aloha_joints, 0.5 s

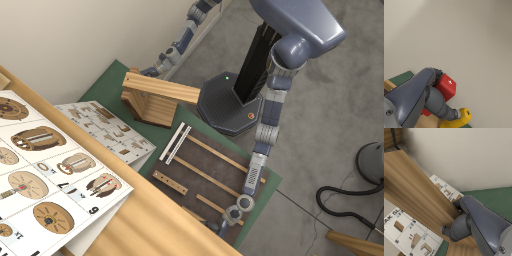R joints 52 24 -86 94 -35 -31 142, 599 -64 1008, 66 71 -24, 73 -68 0, 22, tips 15 27 124, 21 64 125, 5 64 125, -12 64 122, -28 64 109. L joints 54 52 -21 38 88 -30 6, 669 610 1044, 88 -41 -24, -42 -91 0, 83, tips 15 2 124, 21 -96 125, 4 -95 125, -13 -96 122, -28 -97 106. Torso joints 655. Base. Camera 594 440 2103, -11 -21 -97, -87 49 0
[0.949, 0.904, -0.373, 0.658, 1.541, -0.516, 0.112, 0.86, 0.015, 0.002, 0.124, 0.021, -0.096, 0.125, 0.004, -0.095, 0.125, -0.013, -0.096, 0.122, -0.028, -0.097, 0.106, 0.916, 0.419, -1.509, 1.637, -0.611, -0.537, 2.473, 0.23, 0.015, 0.027, 0.124, 0.021, 0.064, 0.125, 0.005, 0.064, 0.125, -0.012, 0.064, 0.122, -0.028, 0.064, 0.109, 0.655, 0.000, 0.000, 0.000]

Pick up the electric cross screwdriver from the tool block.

[0.941, 0.907, -0.367, 0.645, 1.550, -0.512, 0.097, 0.86, 0.015, 0.001, 0.124, 0.021, -0.096, 0.125, 0.004, -0.095, 0.125, -0.013, -0.096, 0.122, -0.028, -0.097, 0.106, 0.911, 0.420, -1.507, 1.639, -0.606, -0.546, 2.473, 0.07, 0.019, 0.060, 0.110, 0.020, 0.046, 0.119, 0.005, 0.054, 0.121, -0.012, 0.059, 0.120, -0.028, 0.062, 0.109, 0.655, 0.000, 0.000, 0.000]
